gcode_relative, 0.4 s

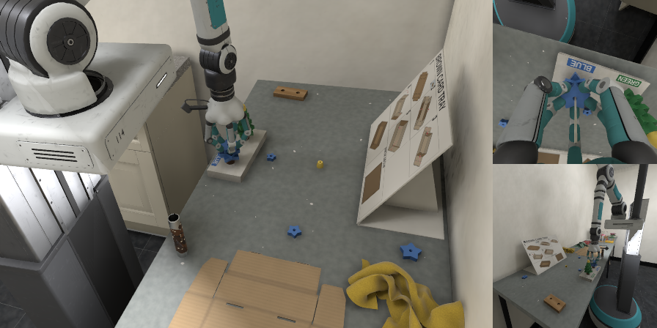R 217 339 888, 0 0 -100, 70 71 0, 31, tips 0 -24 146, 23 -7 146, 14 19 146, -14 18 146, -22 -8 146. Base. Camera 507 -533 1568, -21 74 -64, 97 21 -7

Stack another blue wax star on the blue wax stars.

G91 G1 X-0.1 Y-0.4 Z-3.7 A0.0 B0.0 C0.0 S33.6
M100 (thumb) 0.0 -4.6 1.5
M100 (index) 8.4 -2.8 3.0
M100 (middle) 2.1 5.0 2.0
M100 (ring) -3.7 5.1 1.7
M100 (little) -7.7 -1.9 2.7
